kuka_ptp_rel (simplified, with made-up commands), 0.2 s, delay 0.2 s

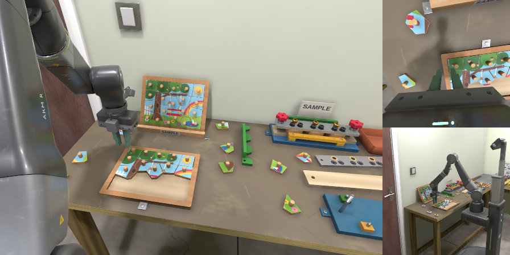R joints -22 43 93 0 44 24, 522 115 862, 0 0 -100, -5 -100 0, 23. Torso joints 449. Base. Camera 27 -186 1331, 79 12 -60, 16 -99 2

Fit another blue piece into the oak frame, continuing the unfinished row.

PTP_REL {A1 -0.20, A2 3.98, A3 -8.56, A4 0.11, A5 4.34, A6 4.05}
